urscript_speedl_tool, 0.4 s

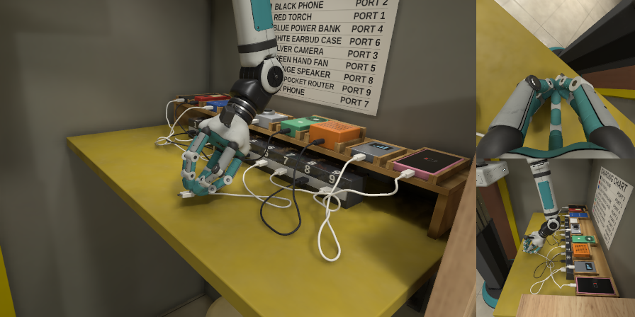R -65 254 552, -46 76 -47, -52 20 83, 8, tips 0 -12 146, 10 -3 145, 7 10 146, -7 10 146, -11 -4 146. Base. Camera 300, 2 34 94, 100 -5 0

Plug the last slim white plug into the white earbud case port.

speedl(in_tool([-0.010, 0.000, -0.057, 0.46, -0.08, -0.53]), a=5)
rq_move(255)
set_thumb([0.000, 0.000, 0.000])
set_index([0.000, 0.000, 0.000])
set_middle([0.000, 0.000, 0.000])
set_ring([0.000, 0.000, 0.000])
set_little([0.000, 0.000, 0.000])
set_base([0.000, 0.000, 0.000])
